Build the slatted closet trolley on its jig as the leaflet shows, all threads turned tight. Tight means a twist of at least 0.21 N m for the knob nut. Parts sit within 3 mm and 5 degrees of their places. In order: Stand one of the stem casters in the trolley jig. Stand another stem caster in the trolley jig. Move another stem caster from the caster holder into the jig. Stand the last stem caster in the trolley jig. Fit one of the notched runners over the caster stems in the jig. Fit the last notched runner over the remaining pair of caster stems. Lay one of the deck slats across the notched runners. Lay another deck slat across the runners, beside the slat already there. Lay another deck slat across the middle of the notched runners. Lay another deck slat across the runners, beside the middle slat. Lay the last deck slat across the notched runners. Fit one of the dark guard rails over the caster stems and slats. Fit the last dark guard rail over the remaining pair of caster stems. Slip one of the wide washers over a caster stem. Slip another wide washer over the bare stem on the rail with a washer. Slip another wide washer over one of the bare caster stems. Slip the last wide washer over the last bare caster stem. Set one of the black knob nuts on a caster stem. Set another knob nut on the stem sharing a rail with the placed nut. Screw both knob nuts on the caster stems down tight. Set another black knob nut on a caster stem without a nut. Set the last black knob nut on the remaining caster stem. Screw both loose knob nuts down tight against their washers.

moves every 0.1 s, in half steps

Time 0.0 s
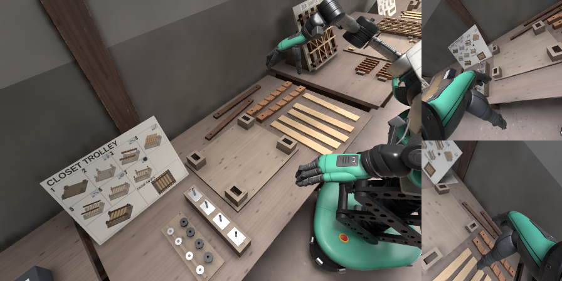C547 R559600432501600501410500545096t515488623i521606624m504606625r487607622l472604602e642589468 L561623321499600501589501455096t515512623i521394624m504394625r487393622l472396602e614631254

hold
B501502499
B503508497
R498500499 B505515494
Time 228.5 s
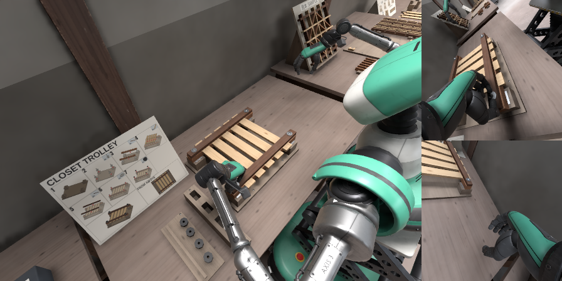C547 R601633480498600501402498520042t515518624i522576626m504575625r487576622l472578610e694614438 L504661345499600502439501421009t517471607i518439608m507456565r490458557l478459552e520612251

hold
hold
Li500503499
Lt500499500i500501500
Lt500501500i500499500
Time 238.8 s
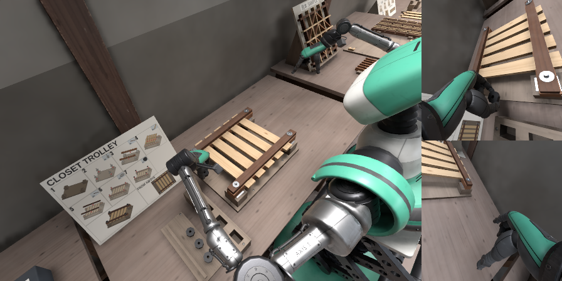C547 R601633480498600501402498520070t515488623i515603625m506544574r490540566l479539560e694614438 L476657358499600500472500404014t515473624i515434625m506455562r490458556l478458551e508619264

L564480610503494499500
L565480608502494501500
L567484608500494500500
L566484609500494500500
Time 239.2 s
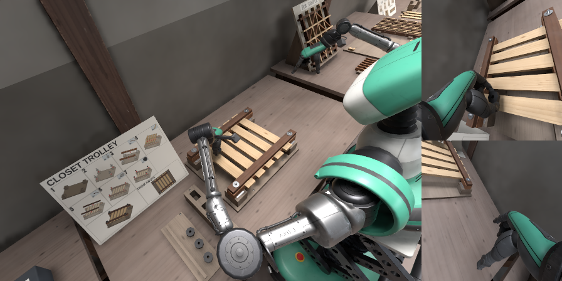C547 R601633480498600501402498520070t515488623i515603625m506544574r490540566l479539560e694614438 L491653385499600500476500403014t515473624i515434625m506455562r490458556l478458551e501622280

L566486609502494501500
L566486609502494501500e484502598
L566484609503494499500e491496602
L566484609503494499500e499494608
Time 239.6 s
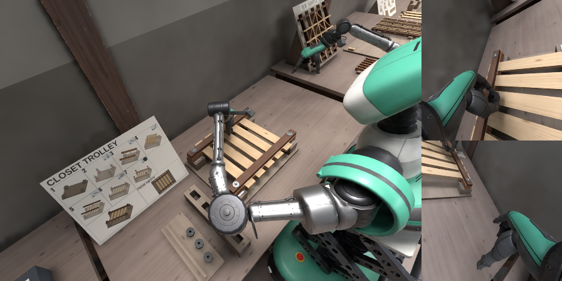C547 R601633480498600501402498520070t515488623i515603625m506544574r490540566l479539560e694614438 L505650409500600501481501402014t515473624i515434625m506455562r490458556l478458551e496623301

L565486608e507494610
L565484608502496501500e516488611
L565486608502494501500
L560486601502494501500
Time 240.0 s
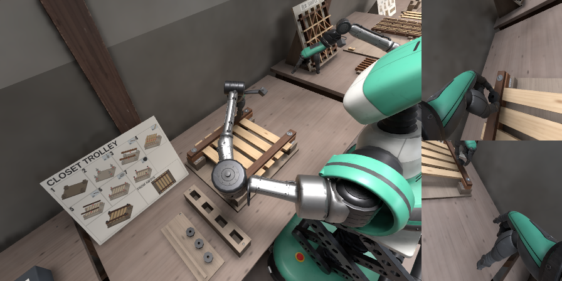C547 R601633480498600501402498520070t515488623i515603625m506544574r490540566l479539560e694614438 L519647432500600501484501401014t515473624i515434625m506455562r490458556l478458551e499621325

L553492589500494500500
L539496569
L527504547502498501500
L511506523
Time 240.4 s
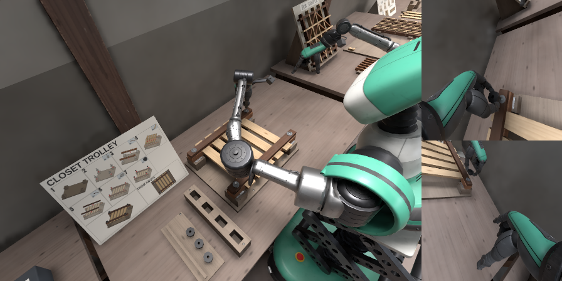C547 R601633480498600501402498520070t515488623i515603625m506544574r490540566l479539560e694614438 L526646446499600500486500401014t515473624i515434625m506455562r490458556l478458551e506619341

L503504507
hold
L498502499
hold
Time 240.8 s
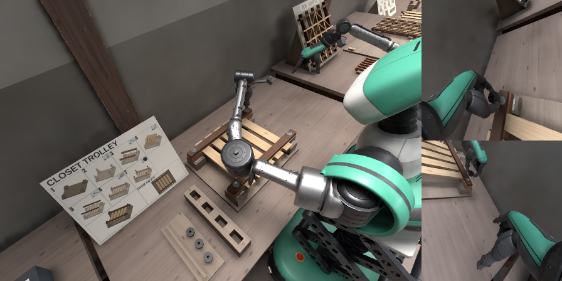C547 R601633480498600501402498520070t515488623i515603625m506544574r490540566l479539560e694614438 L526647446499600501486501401014t515473624i515434625m506455562r490458556l478458551e507620342

hold
hold
L501500498
L501504498500498500500
L500506496
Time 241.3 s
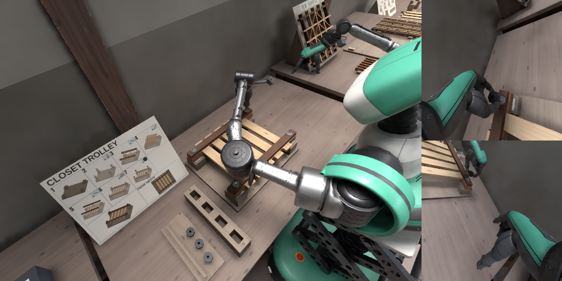C547 R601633480498600501402498520070t515488623i515603625m506544574r490540566l479539560e694614438 L526648446499600501487501401014t515473624i515434625m506455562r490458556l478458551e506620341

L499508497
L501510498
L501510498
L500510500
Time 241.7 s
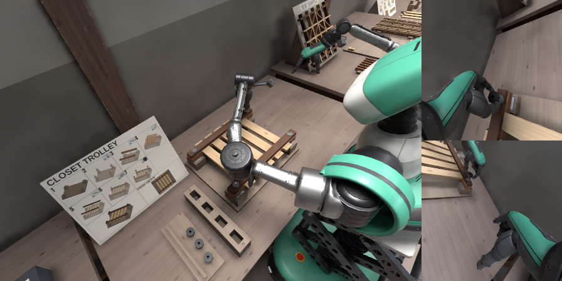C547 R601633480498600501402498520070t515488623i515603625m506544574r490540566l479539560e694614438 L526650445499600501487501401014t515473624i515434625m506455562r490458556l478458551e506621341

L500510500e498498496
L500510500
L500508500
L500510500
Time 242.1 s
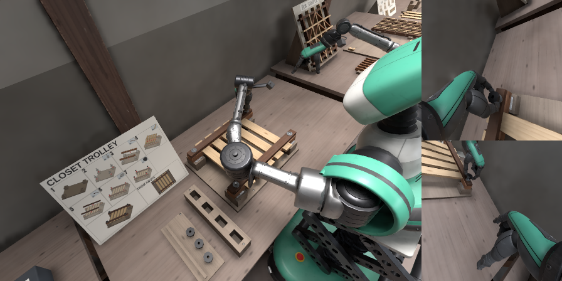C547 R601633480498600501402498520070t515488623i515603625m506544574r490540566l479539560e694614438 L526652446499600501487501401014t515473624i515434625m506455562r490458556l478458551e506621341

L501508498
L501506498
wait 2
Lt501493498i501507498
Lt501500500i500501500
Lt500501500i500499500
Lt500502500i500499500
Lt500502500i500498500
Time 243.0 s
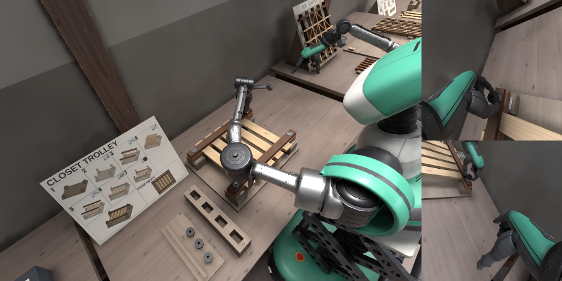C547 R601633480498600501402498520070t515488623i515603625m506544574r490540566l479539560e694614438 L527653446499600501487501401017t514475624i515432625m506455562r490458556l478458551e506622340

Lt500503500i500498500
Lt500505500i500494500m500501504r500500503l500501503
Lm500502507r500501504
Lt501503500m500501508r500503505l501502506
Lm500501507r500501506
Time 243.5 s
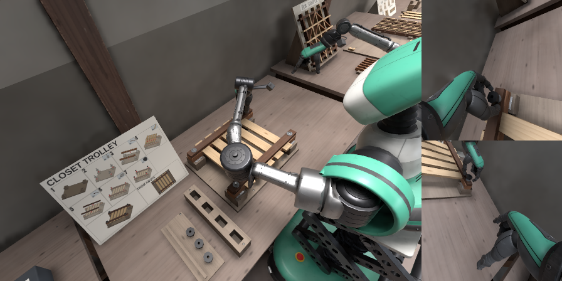C547 R601633480498600501402498520070t515488623i515603625m506544574r490540566l479539560e694614438 L527653446499600501487501401024t514480624i515426625m506457569r490459560l478460554e506622340

Lm500500505l500500503
Lr500499503l500500502
Lr500500502l500500502
L500498500m500500501
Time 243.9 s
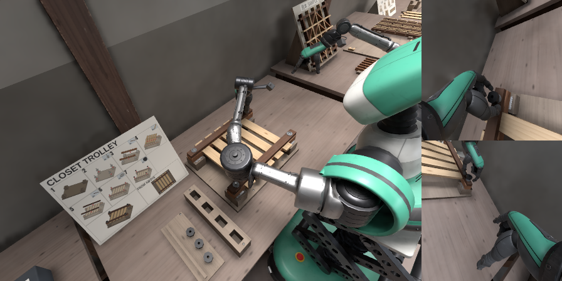C547 R601633480498600501402498520070t515488623i515603625m506544574r490540566l479539560e694614438 L526653446499600501487501401025t515480624i515426625m506457573r490459565l478460558e506622340

L498486499r500500501
L499464497r500500501l500501501
L489456479t500501500i500499500
L474464446500504500500
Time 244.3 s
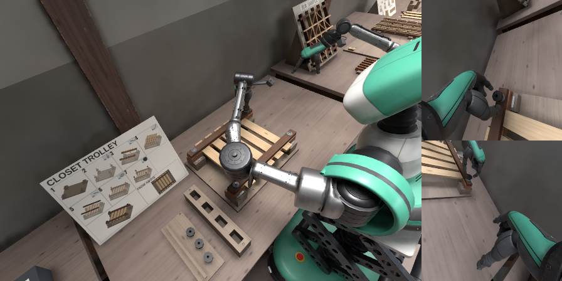C547 R602633480498600501402498520070t515488623i515603625m506544574r490540566l479539560e694614438 L525647443499600501487501401025t515481624i515425625m506457574r490460566l478461560e505620339

L457482414501506498500
L446502394501508498500e460510398
L442516384498508499500e466512385
L442520382498508499500e477514382
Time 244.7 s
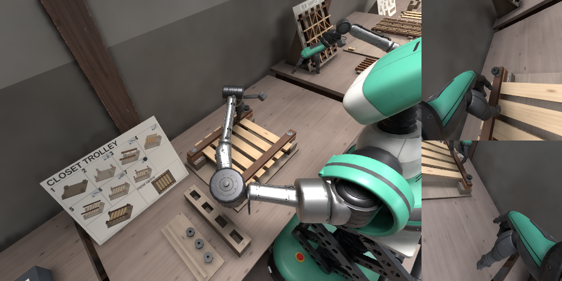C547 R601633480498600501402498520070t515488623i515603625m506544574r490540566l479539560e694614438 L515647423499600502482502402026t515481624i515425625m506457574r490460566l478461560e498622319

L442520382498508499500e488512379
L442518382498508499500
L442520382498508499500
L439522382497508501500
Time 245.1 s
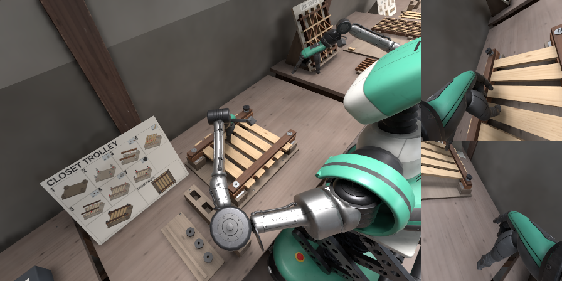C547 R601633480498600501402498520070t515488623i515603625m506544574r490540566l479539560e695614438 L502651395499600502476502403026t515481624i515425625m506457574r490460566l478461560e497624293

L439520382497508501500
L440518380498510499500
L442520382498510499500
L442520382498508499500
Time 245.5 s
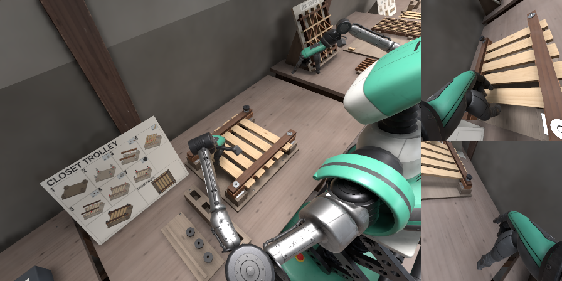C547 R601633480498600501402498520070t515488623i515603625m506544574r490540566l479539560e695614438 L491655373499600502471501404026t515481624i515425625m506457574r490460566l478461560e504621271

L441520383498508499500
L439522382498508499500
L440522380498508499500
L442522382498508499500
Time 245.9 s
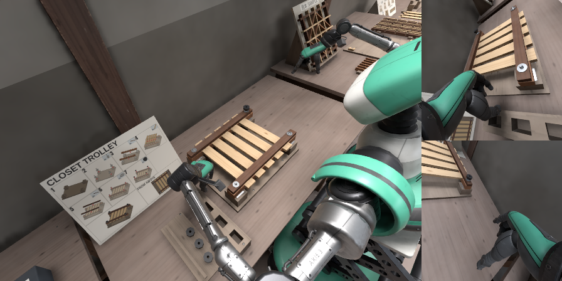C547 R601633480498600501402498520070t515488623i515603625m506544574r490540566l479539560e695614438 L477660345499600502465501406026t515481624i515425625m506457574r490460566l478461560e514615256

L441520383498508499500e530486467
L441522383498508499500e521496478
L444526390498508499500
L450536403500506500500
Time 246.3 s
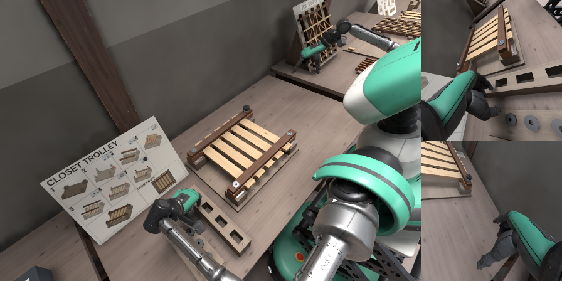C547 R601632480498600501402498520070t515488623i515603625m506544574r490540566l479539560e694614438 L465665321500600502460502408026t515481624i515425625m506457574r490460566l478461560e519612251

L464544426497504501500
L478546456497502501500
L489534479
L497518493
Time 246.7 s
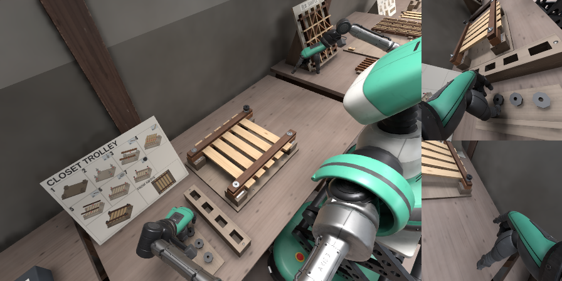C547 R601633480498600501402498520070t515488623i515603625m506544574r490540566l479539560e694614438 L461673312500600501459501409026t515481624i515425625m506457574r490460566l478461560e519613251

hold
L500502500
hold
L500500500
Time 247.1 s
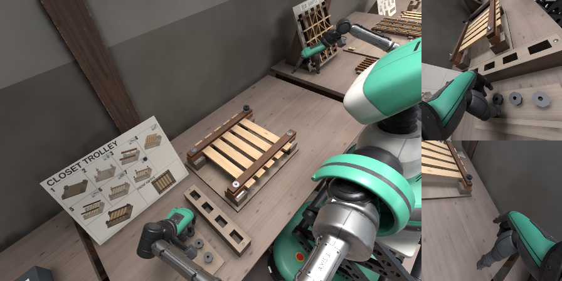C547 R601633480498600501402498520070t515488623i515603625m506544574r490540566l479539560e694614438 L461674312499600501459501409026t515481624i515425625m506457574r490460566l478461560e519613251

hold
hold
L499512502
L496526502
L499530502
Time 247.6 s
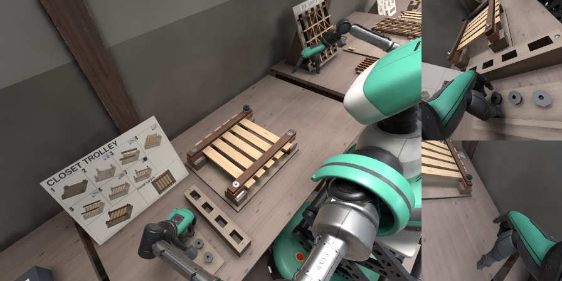C547 R601633480498600501402498520070t515488623i515603625m506543574r490540566l479539560e694614438 L461677312499600501459501409026t515481624i515425625m506457574r490460566l478461560e518613252

L500524500
L500512500
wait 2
Lt500498500i500503500
Lt500496500i500505500
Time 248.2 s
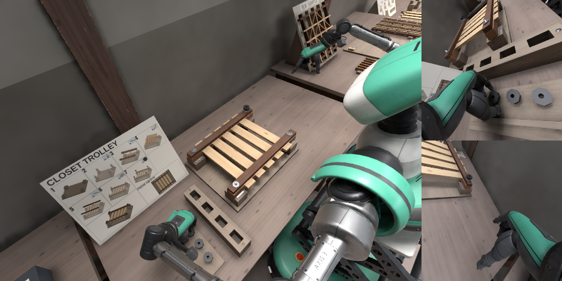C547 R601633480498600501402498520070t515488623i515603625m506544574r490540566l479539560e694614438 L460680312499600501459501409026t515481624i515425625m506457574r490460566l478461560e518614252

Lt500496500
Lt500496500i500505500
Lt500497500i500505500
Lt500497500i500505500
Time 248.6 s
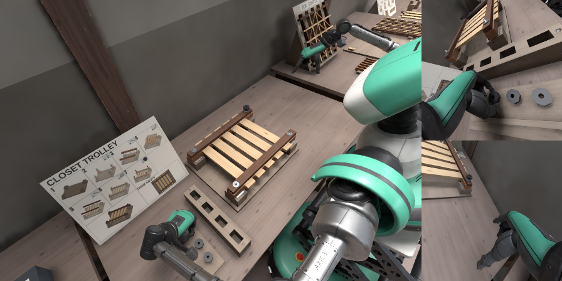C547 R601633480498600501402498520070t515488623i515603625m506544574r490540566l479539560e694614438 L460680312499600501459501409019t515477624i515430625m506457574r490460566l478461560e518614252

Lt500497500i500505500
Lt500497500i500505500
Lt500498500i500503499
Lt500493499i501508498m500500498r500500498l501499498
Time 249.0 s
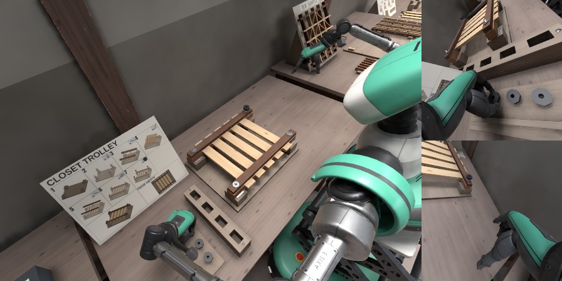C547 R601633480498600501402498520070t515488623i515603625m506544574r490540566l479539560e694614438 L460680312499600501459501409016t515476624i515434626m506457574r490460566l478461560e518614252

Lt501487497i502513496m500500497r500500497
Lt501486496i502513496l501499497
Lt501485496i502514496m500500497r500500497
Lm500500497r500500497l500500498
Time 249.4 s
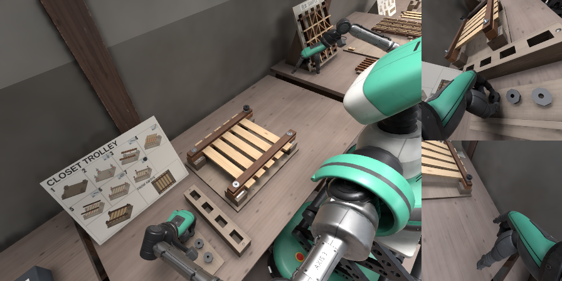C547 R601633480498600501402498520070t515488623i515603625m506544574r490540566l479539560e694614438 L460680312499600501459501409014t515474624i516435625m506457571r490460563l479460557e518614252

Lm500500497r500500497l500500498
Lm500500497r500500497l500500498
hold
Lm500500497r500499497l500499498
hold
R497500498t500503501i500497501 L502496501m500500497r500499498l500499498
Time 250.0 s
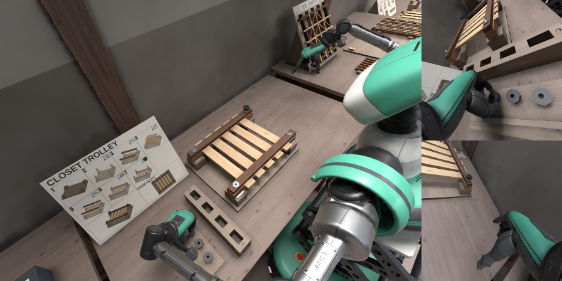C547 R601633480498600501402498520070t515488623i515603625m506544574r490540566l479539560e694614438 L460680312499600501459501409014t515474624i516435625m507457566r490459558l479459553e518614252

R482502491500494500500t500508502i500492501 L501478503500498500500
R461504483500486500500t500511501i500488500 L501456510500492500500m500499498r499499498l500499498
R437508473500480500500t500511501i500490500 L502442532500474500500
R416512465500474500500t500510500i500490500 L503440552500454500500
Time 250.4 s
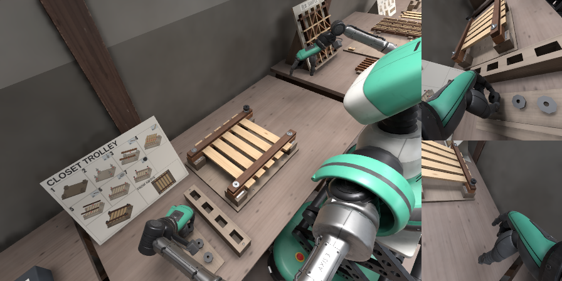C547 R593634476498600501401498511053t515499625i515591625m506543574r490540566l479539560e690613442 L461672315499600501467501406014t515474624i516435625m507456563r490458556l478458551e519612251

R401514458500468500500t500510500i500488500 L503446568500442500500
R392514454500464500500t500510500i500489500 L503452575502436501500
R387514451501462503500t500510500i500490500e409496537 L504460578502434501500
R387516451501464503500t500510500i500495500e404490530 L505466579500432500500
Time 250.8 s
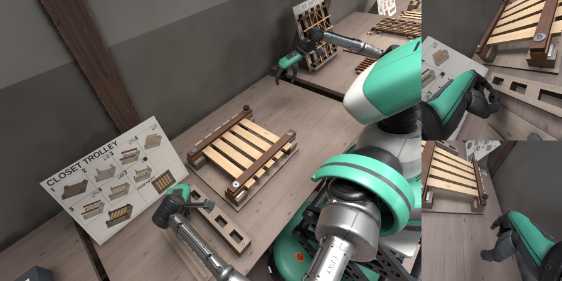C547 R571637466498600500401498485036t515510625i515578626m506543574r490540566l479539560e672613450 L461662330499600501511501401014t515474624i516435625m507456563r490458556l478458551e522610249

R389514452500464500500t500499500i500498500 L505474579500432500500
R387514451500464500500t500504499i501492499m500500499r500500499l500500499 L505474579502432501500
R388518449501464503500t500500499i500499500m501500500r500500499l500501500 L505480579502434501500
R389514452501464503500t500504500m500500501r500500499 L504478580499434502500
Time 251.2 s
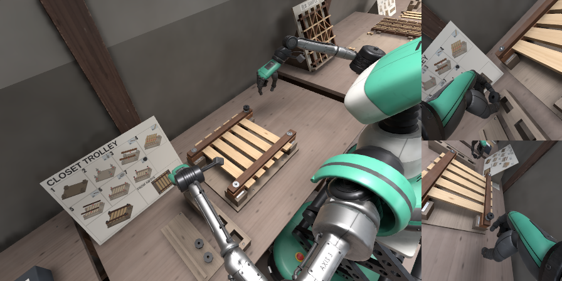C547 R547640455498600500409499460028t515515624i516572625m506543574r490540566l479539559e648613453 L462657347500600501557500418014t515474624i516435625m507456563r490458556l478458551e517611253

R395514456501466503500t500503500i499500500m500500501r500500501l500500501e387500489 L503476579499432502500
R408516462501470503500i500502500r500500501e398498482 L503476579502430501500
R435520472502480501500i500501500 L504476578502430501500e441554607
R461522483500488500500 L505476579499432502500e445542626
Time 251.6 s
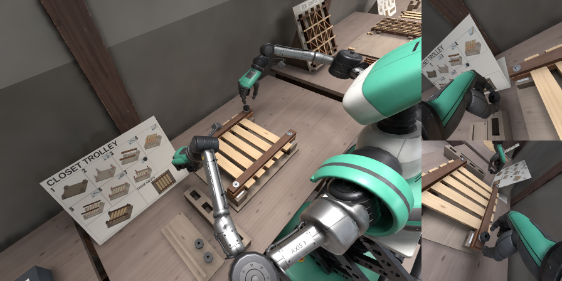C547 R527644447498600500419499441026t516517624i515575625m506543575r490540566l478539560e626613449 L463652364500600502589500455014t515474624i516435625m507456563r490458556l478458551e505623270

R485516493 L505476579499432502500
R496508500 L505478579497432501500
R501500503 L506478574497436501500
R502500501 L508484566497444501500
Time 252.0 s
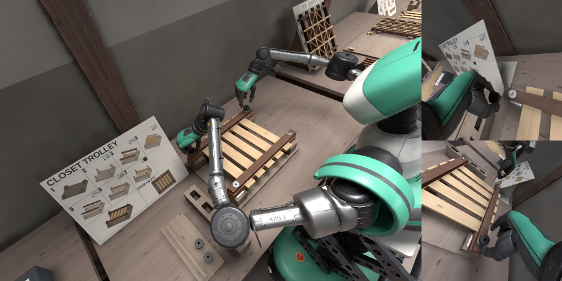C547 R525646446498600500421498439027t516518624i515575626m506543575r490540566l478539560e624614449 L463647378500600502600500496014t515474624i516435625m507456563r490458556l478458551e497628299

L506492551497456501500t502485497m500499499r500499500
L504500535497470501500e504486561
L503504518500484500500e502486527
hold
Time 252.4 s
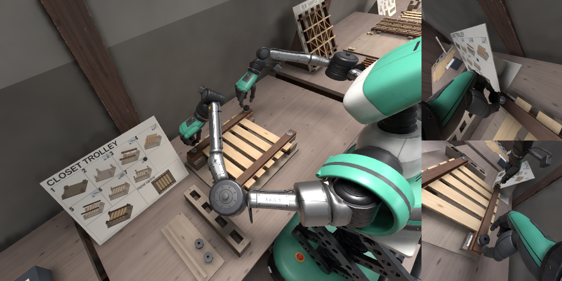C547 R525646446498600500421498439027t516518624i515575626m506543575r490540566l478539560e624614449 L464646388500600501597500526014t515474624i516435625m507455562r490457556l478458551e497626314

L501502498
hold
L500500500
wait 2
R501500498t500503500i500498500
R501504498t500504500i500496500m500500499r500500499l501500499 L498504499
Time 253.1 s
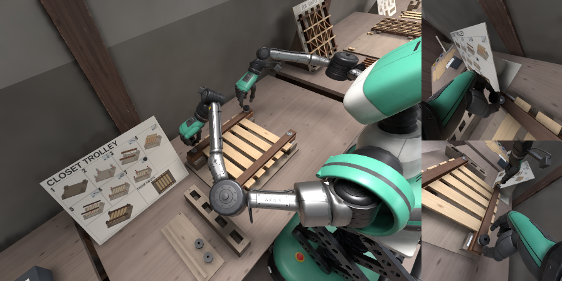C547 R525646446498600500421498439026t516518624i515575626m506543575r490540566l478539560e624614449 L464647388500600501597500526014t515474624i516435625m507455562r490457556l478458551e497626314

R500508500502498501500t500511498i501489498m500500497r500500497l501500498 L498508499499500502500
R500512500t500502500i500497500m500500499r500500499l501500500 L498508499
R500512500t499498500i499502500m500500501r500500501 L499508497
R500512500i499506501l500500501 L501508498
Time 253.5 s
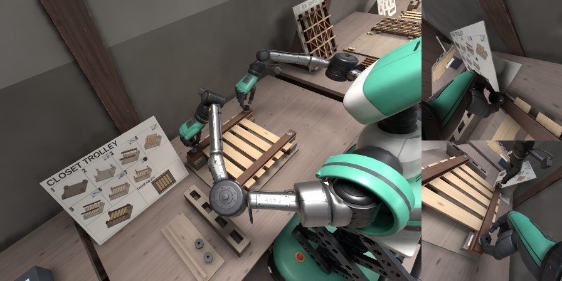C547 R525649446498600501421498439018t515523624i516570625m506543573r490540565l479539559e624615449 L463648388499600500597500526014t515474624i516435625m507455562r490457556l478458551e497627313

R501510498 L501508498
R501510498 L500508500
R500510500 L500510500
R500510500 L500510500
